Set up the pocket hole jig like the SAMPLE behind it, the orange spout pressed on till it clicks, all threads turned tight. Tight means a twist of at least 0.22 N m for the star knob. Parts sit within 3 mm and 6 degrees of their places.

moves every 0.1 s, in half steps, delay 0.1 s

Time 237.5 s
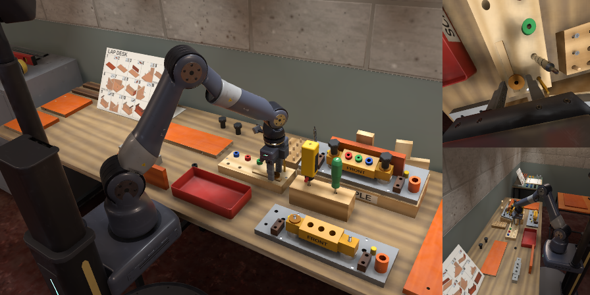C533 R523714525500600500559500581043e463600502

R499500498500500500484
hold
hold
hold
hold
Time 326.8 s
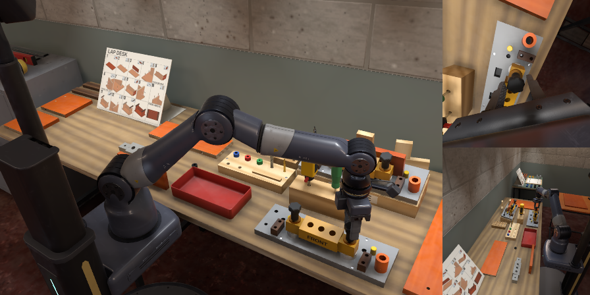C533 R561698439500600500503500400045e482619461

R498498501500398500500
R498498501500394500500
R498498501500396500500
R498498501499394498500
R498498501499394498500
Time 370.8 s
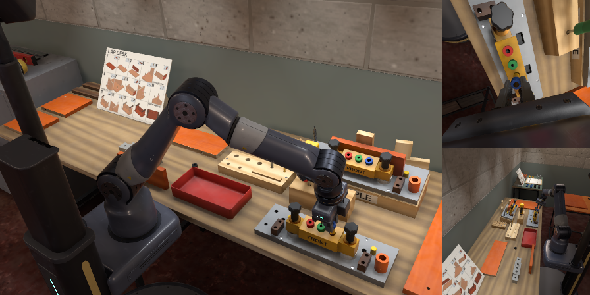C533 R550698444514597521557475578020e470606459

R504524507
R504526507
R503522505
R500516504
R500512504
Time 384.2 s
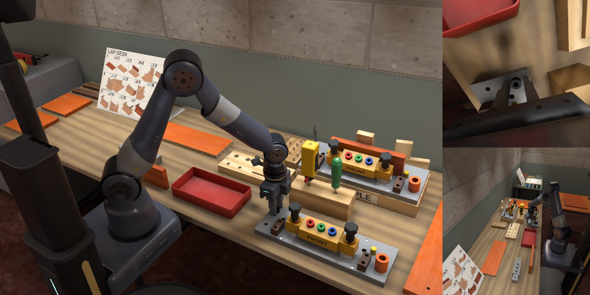C533 R519720487501600499558500581031e463597484

R497470499
R500444504500496500488
R504418516500488500500
R509410540500478500500
R517418570501470502500
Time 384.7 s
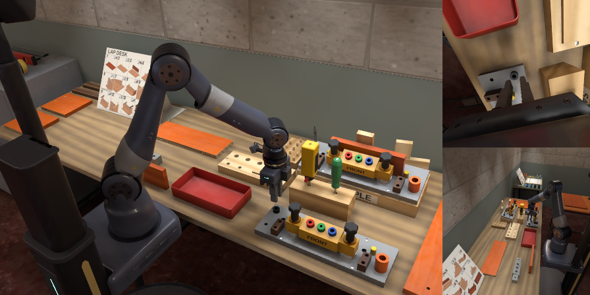C533 R520703492501600499551500586019e453591485

R525444593501466502500
R529470606500464500500
R531488614500464500500
R531498614501468502500
R527504603501474502500
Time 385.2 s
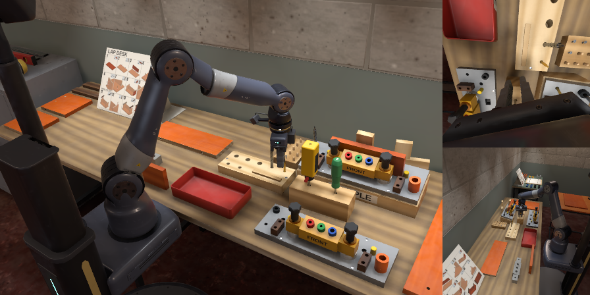C533 R528695517501600499523500597019e455593494

R521508581502482499500
R513510552502490499500
R507514523
R504512507502498499500
R501506502
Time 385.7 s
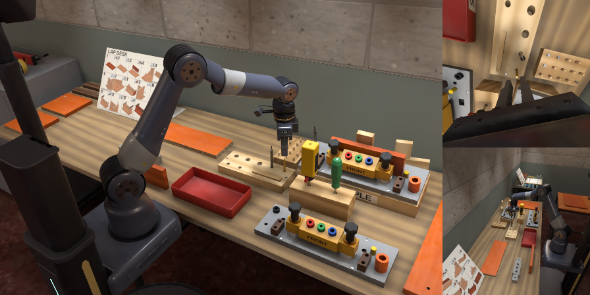C533 R532698533500600500511500599019e463600504

R497500499500500500500
hold
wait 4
R500498496
hold
R499500498
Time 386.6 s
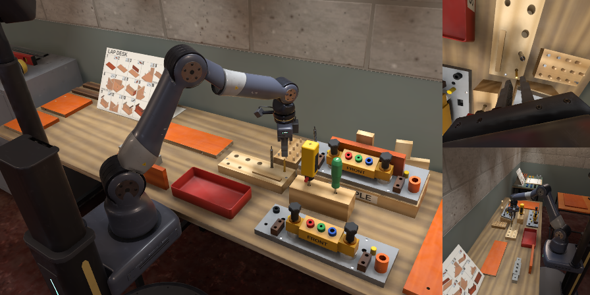C533 R532698533500600500511500599019e463600504

hold
hold
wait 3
R498516501
R498534501
R500546500
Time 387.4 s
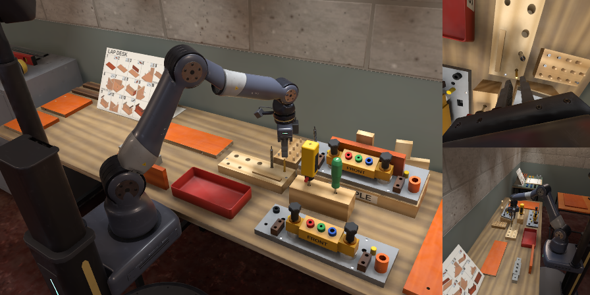C533 R532701533500600500511500599019e464602504

R499546498501500502497
R497538499
R500524500
R499516498
R499510498
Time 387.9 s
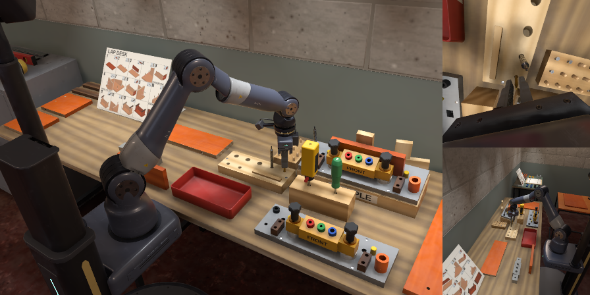C533 R532711533499600500511500599016e468605506

hold
hold
R500500500499500498484
hold
R497498499
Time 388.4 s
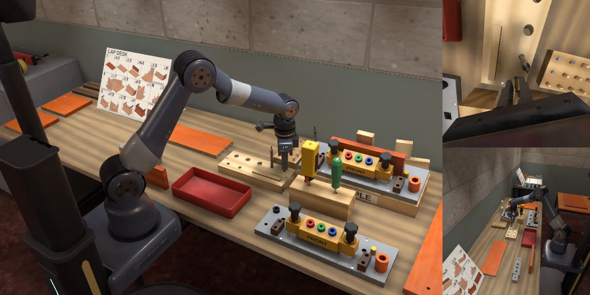C533 R532712533500600500511500599008e468605506

hold
hold
hold
R499488498
R499474498
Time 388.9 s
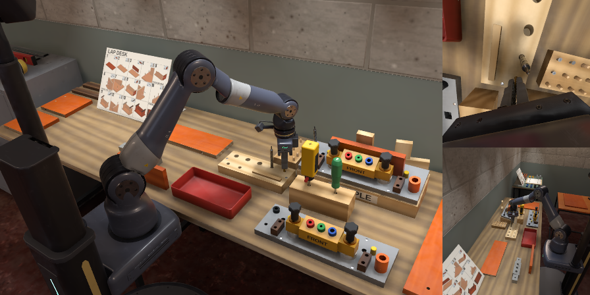C533 R532711533500600500511500599005e467605506

R499456498
R495448491
R480456452
R465472408
R458486385
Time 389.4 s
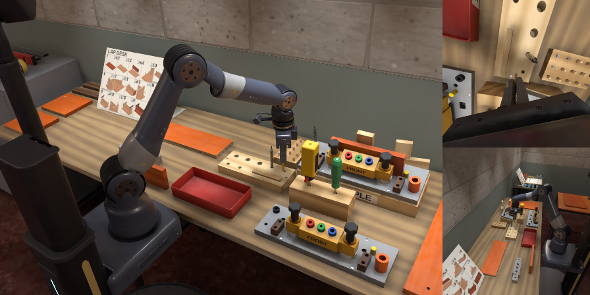C533 R528701523500600500511500599005e460597499

R454496378
R455500379
R455500379
R455500379
R455502384
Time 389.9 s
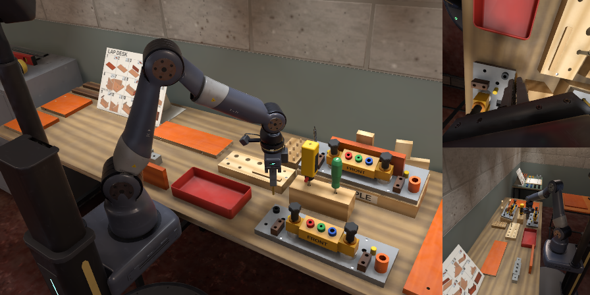C533 R516700490500600501511499599005e449589484

R463508404
R472514427
R486520460
R495522487
hold
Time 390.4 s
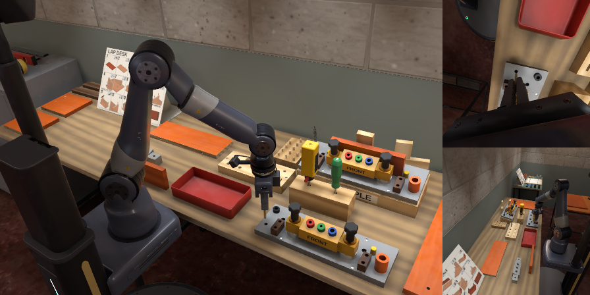C533 R509704474500600500511500599005e447588478

R500504500
hold
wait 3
R499498503
hold
R501500502
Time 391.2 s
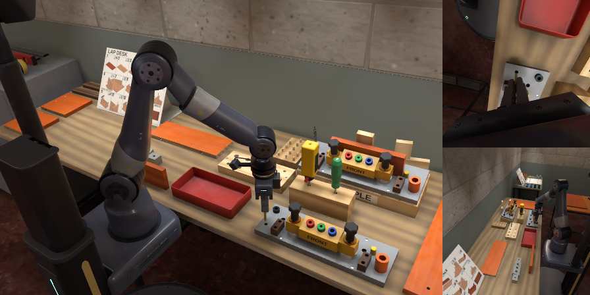C533 R509705474500600500511500599005e448588478

hold
R500500500
hold
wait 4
R500508500
R499520498
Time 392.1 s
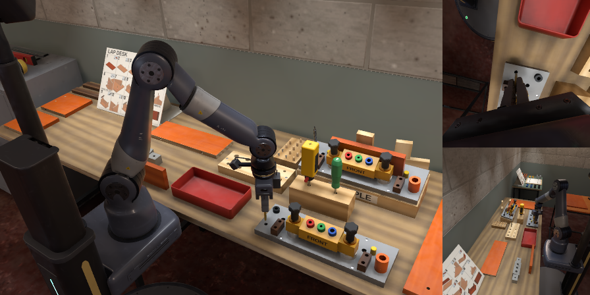C533 R509706474500600500511500599005e448588478

R499524498
R500524500
R498522501
R498518501
R500514500
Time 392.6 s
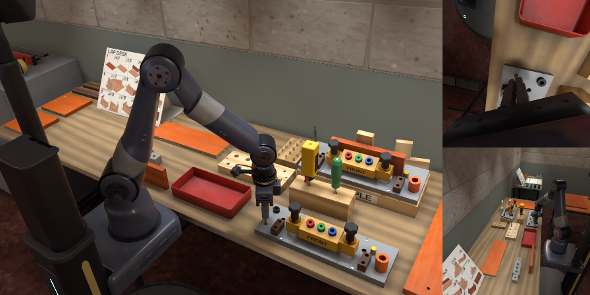C533 R509712474500600500511500599005e452590478

R500510500
hold
hold
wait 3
R500500500501500502510
R500500500501500502509
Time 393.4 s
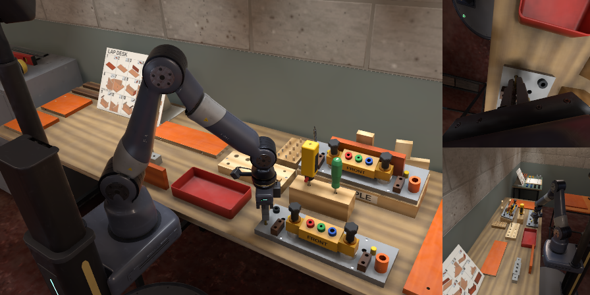C533 R509713474499600500511500599007e454591478

R500500500500500500500
hold
R497492499
R497480499
R498462501
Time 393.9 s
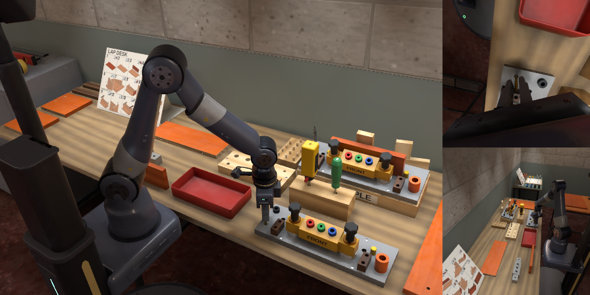C533 R509712474499600500511500599014e452590478

R500444500
R502424513500500500507
R505408533
R509412563
R516432593
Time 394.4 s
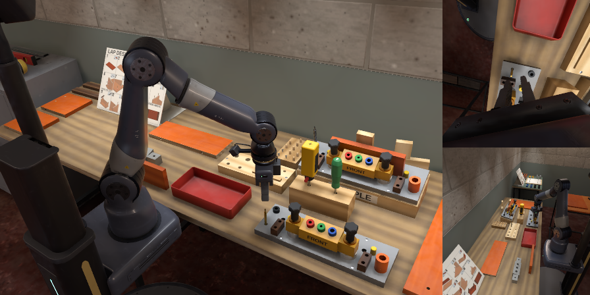C533 R511691481500600500511500599021e440585481

R520458611
R521480617
R520492620
R521498622
R521502622
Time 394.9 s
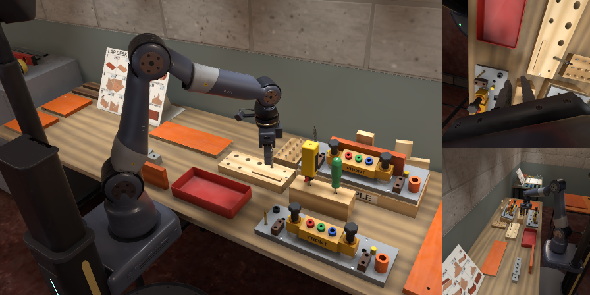C533 R517685513499600500511501599021e445587492

R522504619
R519504605
R515506587
R509510558
R504516530502500499500
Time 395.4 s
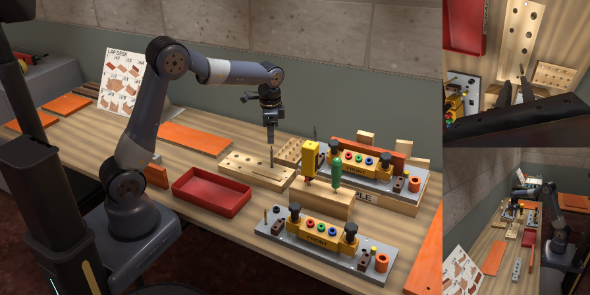C533 R522687539499600499511501599021e453594504

R502514508
hold
R499500498
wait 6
R499498498
hold
hold
R499518498
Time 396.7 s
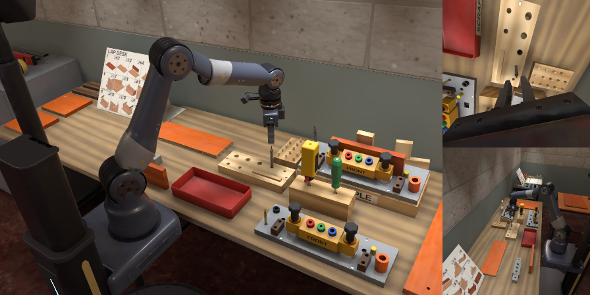C533 R522688540500600500511500599021e454595504

R499538498
R499554498
R499558498
R499552498
R500538500500500500497
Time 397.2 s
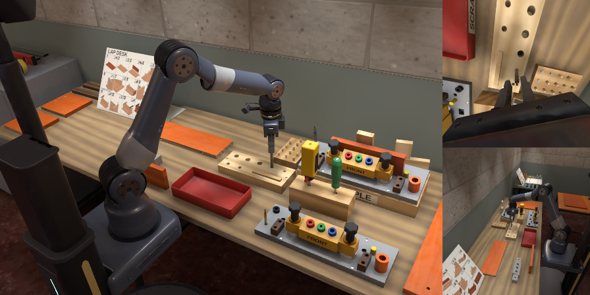C533 R522701540499600500511500599021e458598507

R497528499
R497518499
R500510500
R500508500
hold
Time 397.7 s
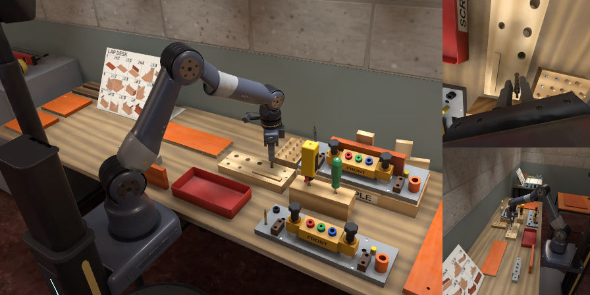C533 R522707540499600500511500599018e460600508

R499500498
R499500498502500499482
hold
R499498498
hold
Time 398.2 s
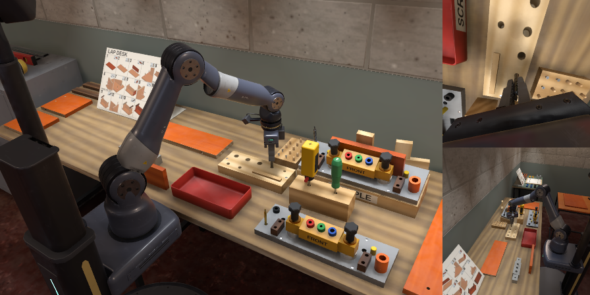C533 R522708540500600501511499599009e460600508

hold
hold
R499486498
R499472498
R499456498
R498446492
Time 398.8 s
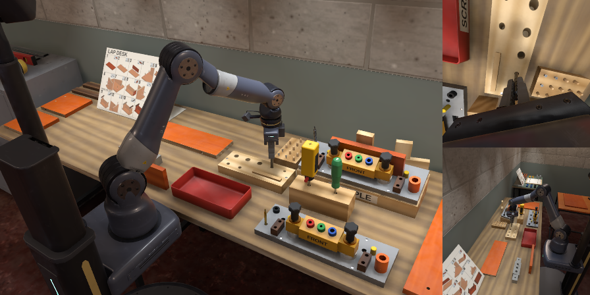C533 R522702540500600501511499599008e458598507

R496448457
R495458420
R494474395
R495488388
R495496384497500499500
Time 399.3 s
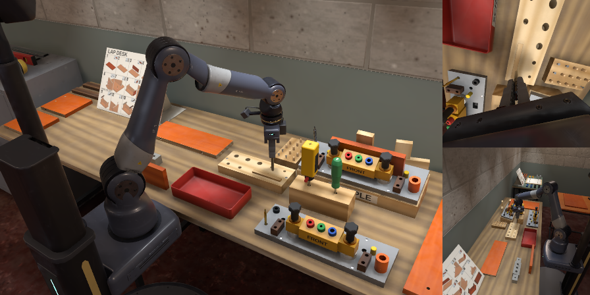C533 R521693519500600501511499599008e451591495

R494500386
R493502389
R495502397
R496508417
R497512441
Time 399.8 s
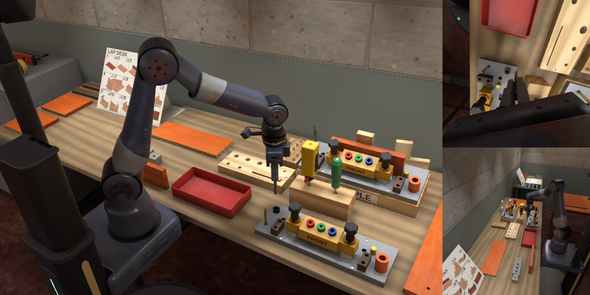C533 R519694491500600501511499599008e448588484

R498516470
R497518490
R500512500
hold
hold
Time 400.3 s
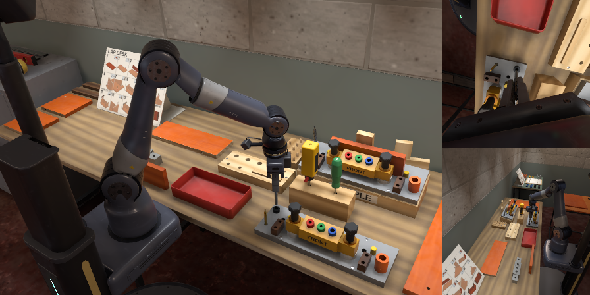C533 R519697487500600500511500599008e450589483

hold
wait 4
R498508501
R496520502499500498500
R496524502
R498524501
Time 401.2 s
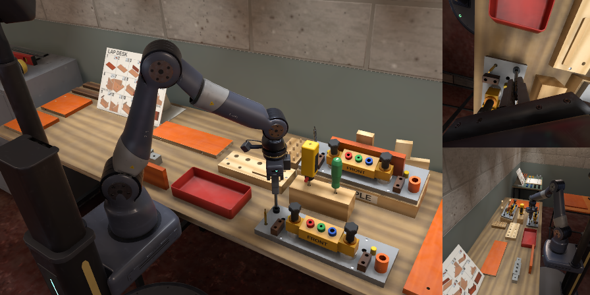C533 R518701487501600500511500599008e451590484

R500526500
R500528500
R500524500
R500518500
R500512500
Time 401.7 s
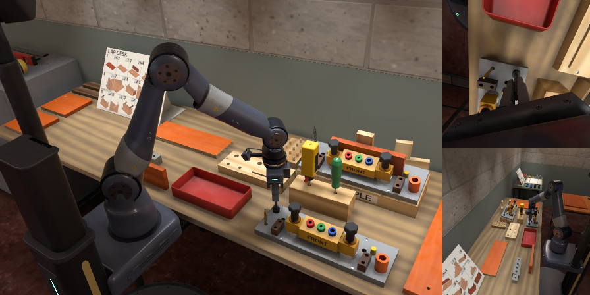C533 R519708487501600500511500599008e455592484

R497508499
hold
hold
hold
R500500500
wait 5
R498500501
hold
hold
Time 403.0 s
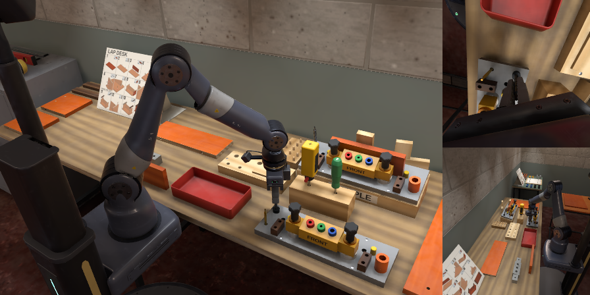C533 R518709487501600500511500599008e456592484

hold
R500500500500500500510
hold
hold
hold
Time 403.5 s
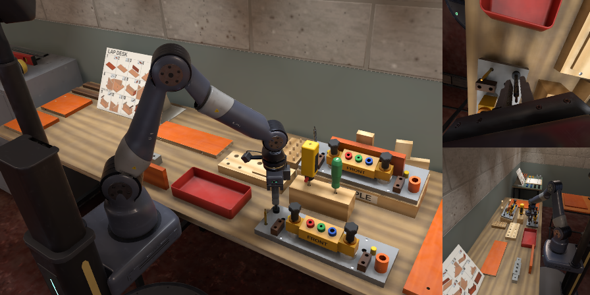C533 R519709487501600499511500599018e456592484

R498488501
R498470501
R498446501
R498420501
R474424515500500500516
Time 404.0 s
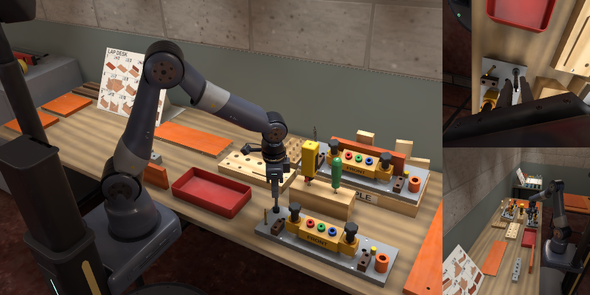C533 R518698488501600499511500599018e449589484

R429454541500504500500
R395482562500506500500
R388496568500506500500
R388500568501508502500
R384500568501508502500
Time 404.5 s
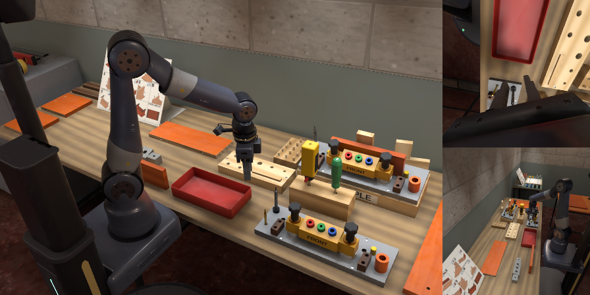C533 R496692502501600499515501599034e432582486

R386502567501510502500
R387502568501510502500
R391500573503510501500
R396500577503512501500
R396500582501512502500
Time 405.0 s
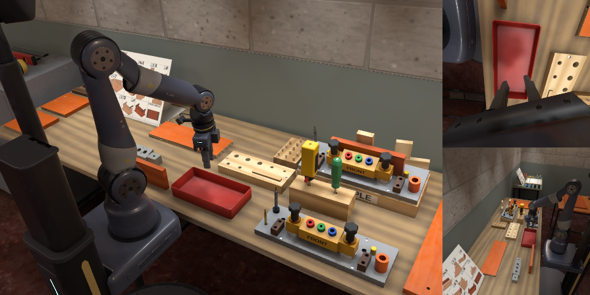C533 R463691524502600499526500597034e411579482

R395502580502512504500
R392502575502512504500
R389500569501512502500
R385500560501512502500
R379500554504512503500
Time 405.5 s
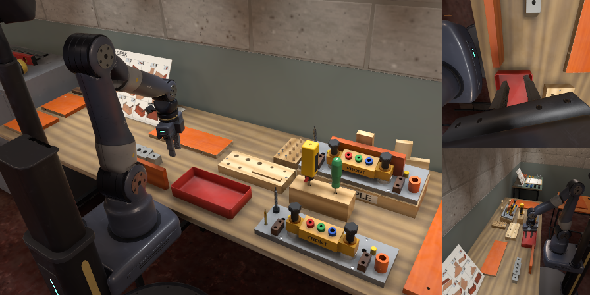C533 R434692543501600499536501593034e410579482

R379500554504512503500
R385500560501512502500
R386500567501512502500
R383500570502512504500
R385500569502512504500
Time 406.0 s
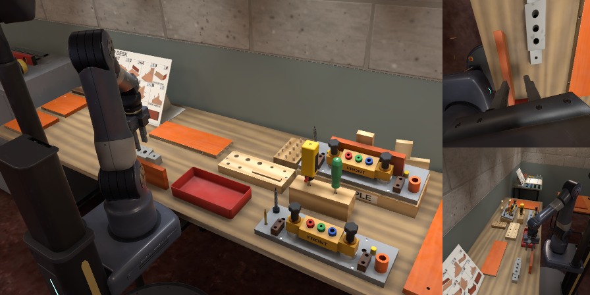C533 R402692561501600500547500589034e408580494

R386500571501512502500
R386500571501510502500
R386500571501510502500
R387500568501510502500
R385500569501508502500
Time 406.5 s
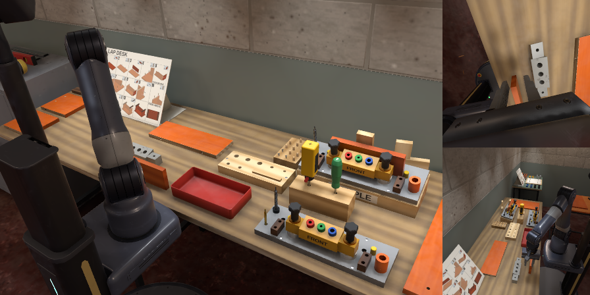C533 R371692580501600500555499583034e396587513

R389500569501508502500
R391504568501508502500
R411510554501506502500
R439520535
R470520520
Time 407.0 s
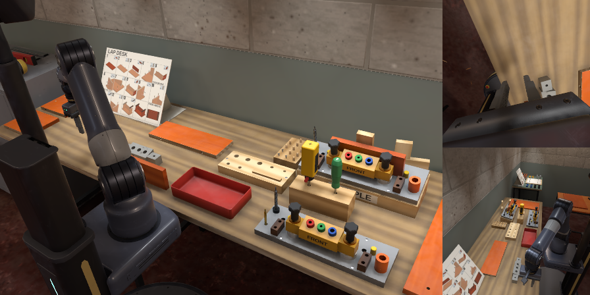C533 R346694596501600500560500580034e382598528

R488510508501502502500
R498502501
hold
hold
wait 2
R504498498
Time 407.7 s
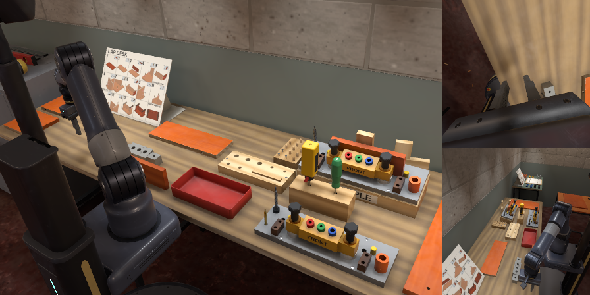C533 R344696597500600500560500580034e381599530

hold
hold
R502498499
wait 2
B500494500
B500484500
B500472500
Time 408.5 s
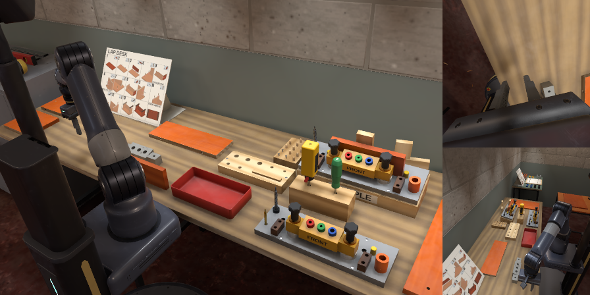C533 R346696596500600500560500580034e384599528

B499461500
B499452501
B499445501
B500440500
B500436500
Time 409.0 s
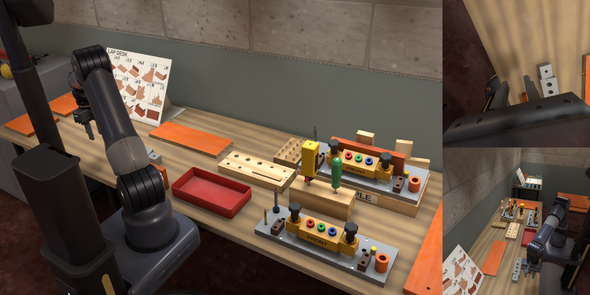C533 R366695581500600500560500580034e405599512

B499435501
B499437501
B499439500
B499445500
B499452501
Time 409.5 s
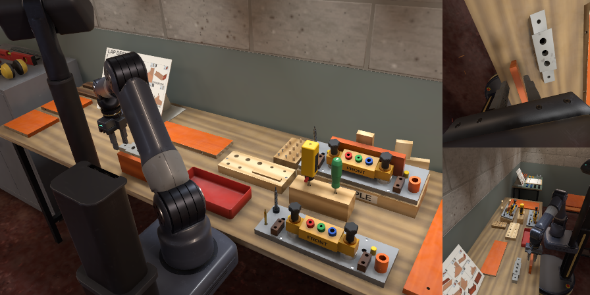C533 R393695560500600500560500580034e432599491

B500461501
B500471500
B500483500
hold
hold
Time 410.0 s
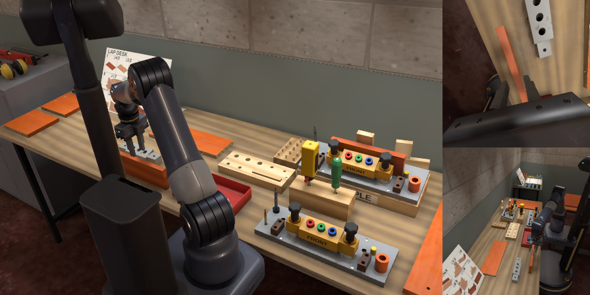C533 R406695550500600500560500580034e443599483

B500500500
R503504496
R502508495
R500510496
R501510497
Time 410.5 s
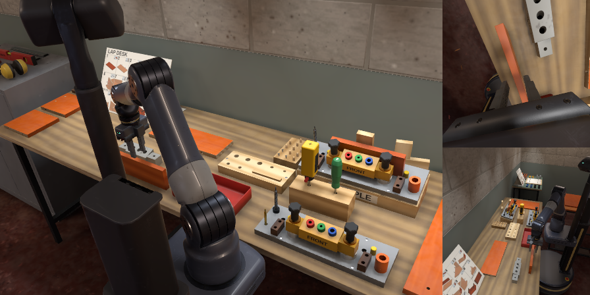C533 R406697550500600500560500580034e443599483

hold
hold
hold
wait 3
R502518499500498500500
R503534501500496500500
